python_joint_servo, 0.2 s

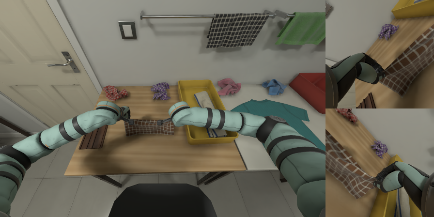R joints 59 35 -67 112 61 -107 116, 458 -52 112, -1 0 -100, 100 0 -1, 0, tips 14 36 103, 18 48 105, 5 48 104. L joints 38 51 -45 120 57 -96 91, 462 180 112, 0 0 -100, -100 3 0, 0, tips 13 -37 102, 16 -49 105, 4 -47 104. Torso joints 295. Base. Head 0 46. Camera 112 1 620, 64 0 -77, 0 -100 0
right.servo_j([1.026, 0.619, -1.163, 1.947, 1.067, -1.870, 2.028])
right.gripper.move(0.000)
right.move_thumb(0.014, 0.036, 0.103)
right.move_index(0.018, 0.048, 0.105)
right.move_middle(0.005, 0.048, 0.104)
left.servo_j([0.667, 0.885, -0.793, 2.088, 0.999, -1.681, 1.586])
left.gripper.move(0.000)
left.move_thumb(0.013, -0.037, 0.102)
left.move_index(0.016, -0.049, 0.105)
left.move_middle(0.004, -0.047, 0.104)
torso.move(0.295)
base.move(0.000, 0.000, 0.000)
head.move(-0.001, 0.798)

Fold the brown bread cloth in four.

right.servo_j([1.060, 0.624, -1.134, 1.925, 1.113, -1.872, 2.000])
right.move_thumb(0.017, 0.063, 0.087)
right.move_index(0.016, 0.028, 0.094)
right.move_middle(0.004, 0.038, 0.099)
left.servo_j([0.714, 0.885, -0.773, 2.063, 1.057, -1.701, 1.573])
left.move_thumb(0.017, -0.063, 0.087)
left.move_index(0.017, -0.029, 0.095)
left.move_middle(0.004, -0.038, 0.100)
